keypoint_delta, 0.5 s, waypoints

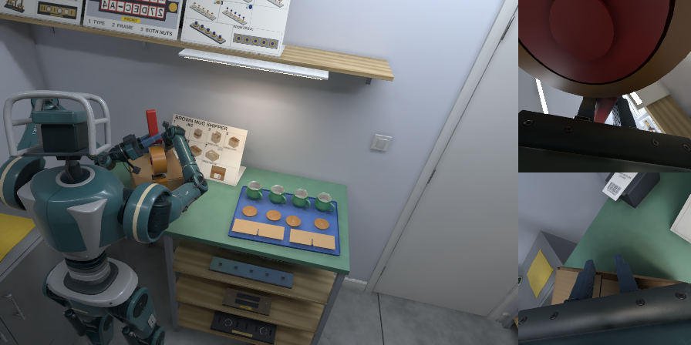R -435 898 1331, -67 68 28, 66 39 64, 30. L -322 656 1081, 83 -37 42, -40 13 91, 22. Base. Camera 1104, 6 59 81, 100 -10 0

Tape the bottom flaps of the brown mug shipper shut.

R500502500497500497504504502 L529502480510497479492503518
